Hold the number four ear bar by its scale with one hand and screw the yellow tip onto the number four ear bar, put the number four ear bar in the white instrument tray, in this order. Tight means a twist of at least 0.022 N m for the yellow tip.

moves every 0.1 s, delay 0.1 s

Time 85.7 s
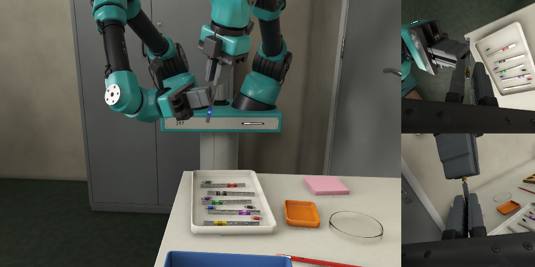C517 R507538447584478450454521414006 L510529444484594531584530454013

L500500500509451484500
L499500500509451485500
L500500500508450484500
L500500500508451484500
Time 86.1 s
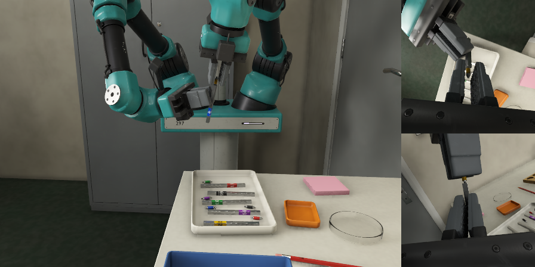C517 R507538447584478450454521414006 L510529444484594530596507528013

L500500500509451485500
L500500500509450485500
L500500500508450484500
L500500500508453485500
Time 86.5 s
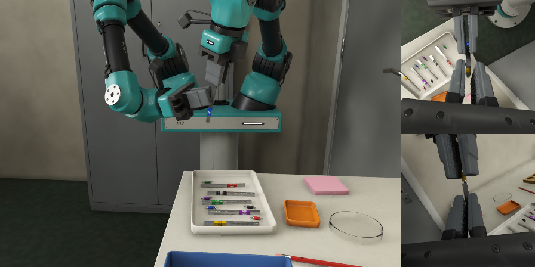C517 R507538447584478450454521414006 L509529444484594530550481584013

L500500500505469491500
L500500500502488496500
hold
L500500500500500500494
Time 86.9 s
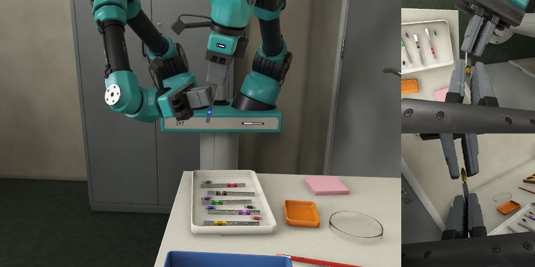C517 R507538447584478450454521414006 L509529444484594530523474594013

hold
hold
hold
L500500500500503501500
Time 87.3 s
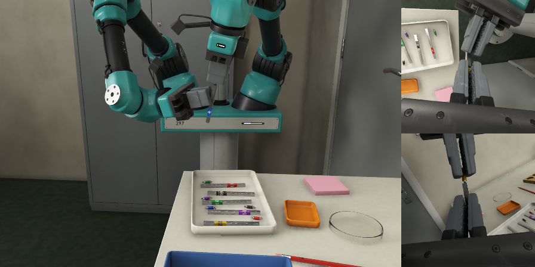C517 R507538447584478450454521414006 L510529444484594530523474594005

L500500500497519506500
L500500500493538512500
L500500500491548515500
L500500500491550516500
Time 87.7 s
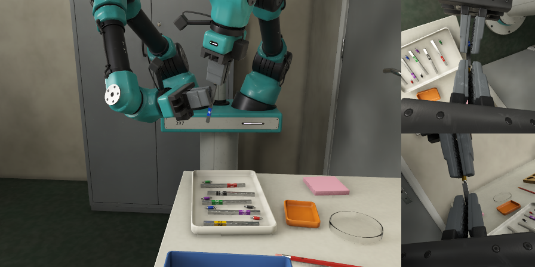C517 R507538447584478450454521414006 L510529444484594530567488573005

L500500500492549516500
L500500500492549515500
L500501500491550515500
L500500500491549516500
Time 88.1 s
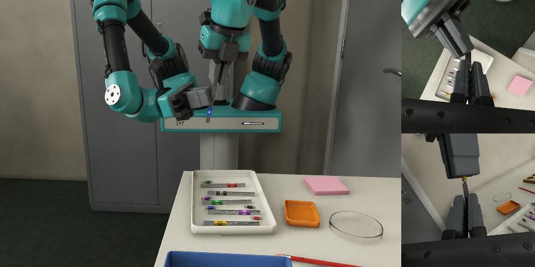C517 R507538447584479450454521414006 L509529444484594530599515508005

L500500500492550516500
L500500500491550515500
L500500500491549515500
L500500500492549516500
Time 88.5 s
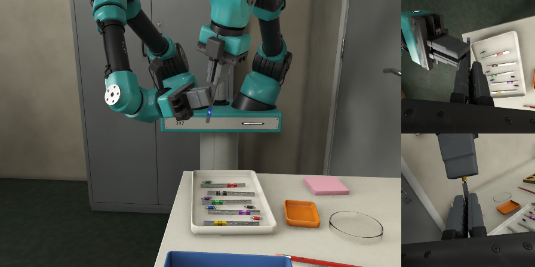C517 R507538447584478450454521414006 L509529444484594530571532437005

L500500500492550516500
L500500500491550516500
L500500500491549515500
L500500500491550516500
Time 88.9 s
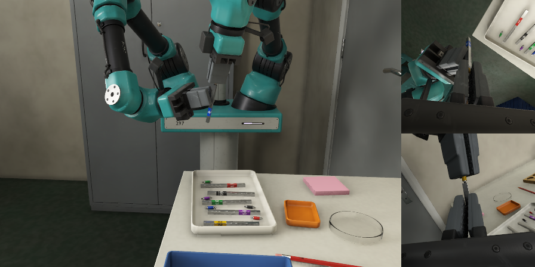C517 R507538447584479450454521414006 L509529444484594531501531405005

L500500500491550516500
L500500500491550516500
L500500500491549515500
L500500500491549515500
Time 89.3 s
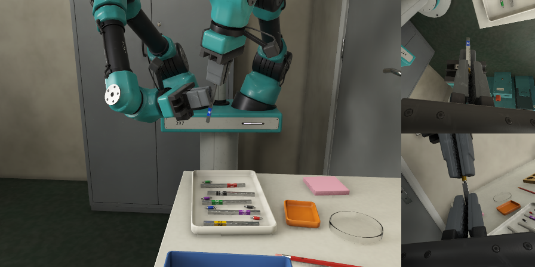C517 R507538447584478450454521414006 L509529444484594530437514424005

L500500500491550516500
L500500500492550516500
L500500500492548515500
L500500500494532510500
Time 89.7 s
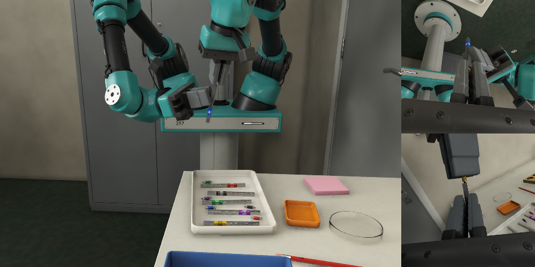C517 R507538447584478450454521414006 L509529444484594531401484497005

L500500500498513504500
hold
hold
L500500500500499500507
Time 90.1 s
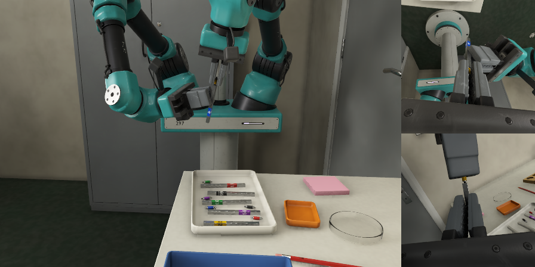C517 R507538447584479450454521414006 L509529444484594531402481508005

hold
hold
hold
hold
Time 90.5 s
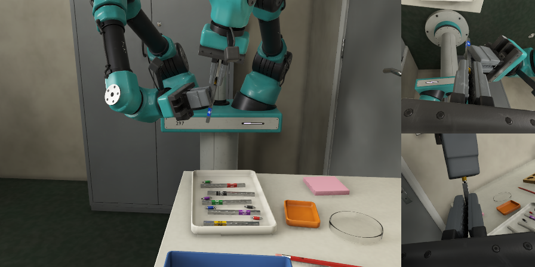C517 R507538447584479450454521414006 L509529444484594531402481508007

hold
L500500500500499500500
L500500500502484495500
L500500500506464488500
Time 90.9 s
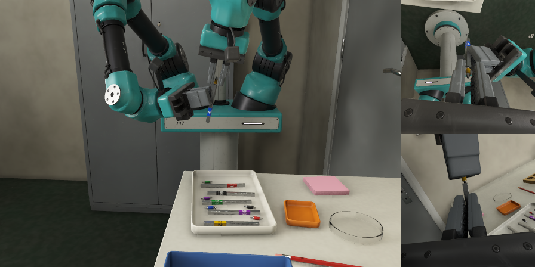C517 R507538447584478450454521414006 L509529444484594530401483498012

L500500500508453485500
L500501500509450484500
L500500500509450484500
L500500500509450484500
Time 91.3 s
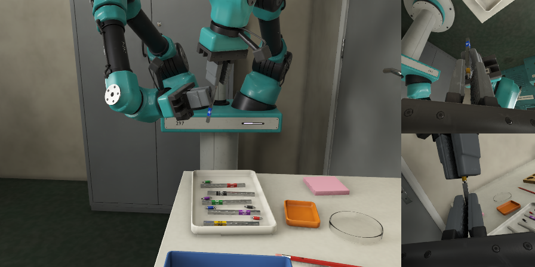C517 R507538447584478450454521414006 L509529444484594531427510432012

L500499500508450484500
L500500500508450484500
L500500500509450485500
L500500500509450485500
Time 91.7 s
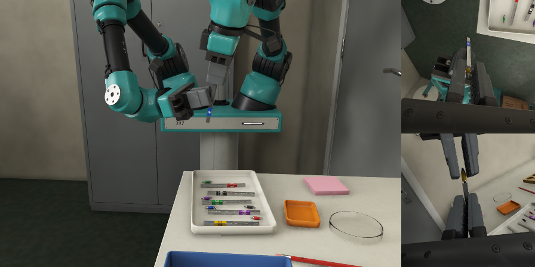C517 R507538447584478450454521414006 L509529444484594530497530405012

L500500500509450484500
L500500500509450484500
L500500500509450484500
L500500500508450484500
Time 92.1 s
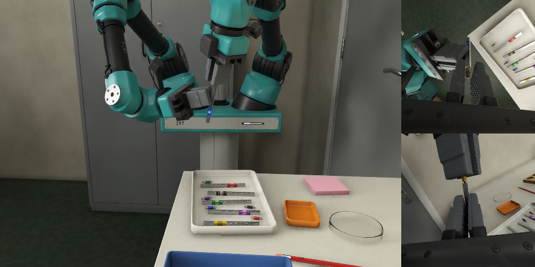C517 R507538447584478450454521414006 L509529444484594531569533435012

L500500500508450484500
L500500500509451485500
L500501500509450485500
L500500500509451484500
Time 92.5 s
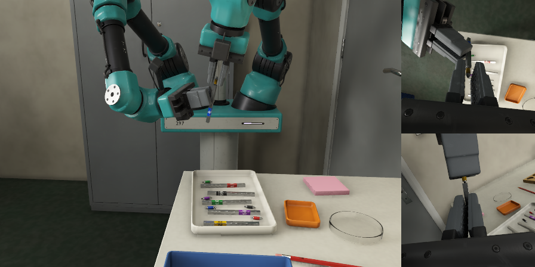C517 R507538447584478450454521414006 L509529444483594530599516505012

L500499500509450484500
L500500500508450484500
L501500500508450484500
L500500500509450485500
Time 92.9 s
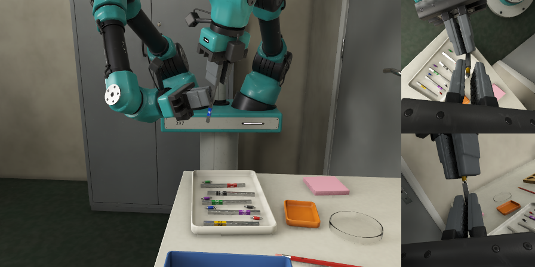C517 R507538447584478450454521414006 L510529444484594530575492565012

L500500500509451485500
L500500500506465489500
L500500500502486495500
L500500500
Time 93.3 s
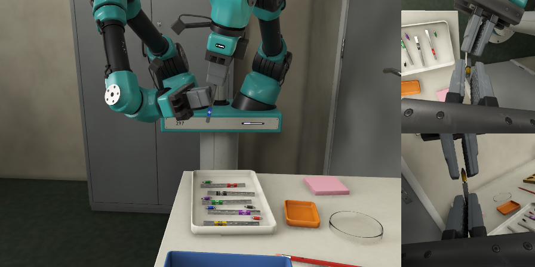C517 R507538447584478450454521414006 L510529444484594530524474594012

L500500500500500500494
hold
L500500500
hold
L500500500500501500500
L500500500497515505500
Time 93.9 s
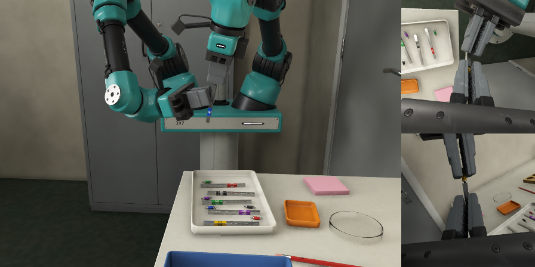C517 R507538447584478450454521414006 L510529444484594530524474594005

L500500500494535511500
L500500500492546515500
L500500500492550516500
L500500500491550516500
